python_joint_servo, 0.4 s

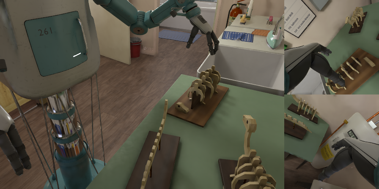R joints 10 42 0 133 36 -95 27, 401 -315 1098, 0 0 -100, 100 0 0, 96, tips 15 -12 123, 21 106 124, 4 106 125. L joints 9 47 20 109 50 -87 1, 430 468 1108, 0 0 -100, -100 0 0, 96, tips 15 12 123, 21 -106 124, 4 -106 125. Torso joints 457. Base. Camera 825 -382 1446, -55 64 -53, 76 65 0
right.servo_j([0.170, 0.738, -0.001, 2.321, 0.628, -1.650, 0.478])
right.gripper.move(0.096)
right.move_thumb(0.015, -0.012, 0.123)
right.move_index(0.021, 0.106, 0.124)
right.move_middle(0.004, 0.106, 0.125)
left.servo_j([0.159, 0.814, 0.347, 1.905, 0.869, -1.523, 0.018])
left.gripper.move(0.096)
left.move_thumb(0.015, 0.012, 0.123)
left.move_index(0.021, -0.106, 0.124)
left.move_middle(0.004, -0.106, 0.125)
torso.move(0.457)
base.move(0.000, 0.000, 0.000)

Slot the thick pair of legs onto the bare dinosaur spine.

left.gripper.move(0.071)
left.move_index(0.016, -0.106, 0.124)
left.move_middle(0.006, -0.045, 0.079)
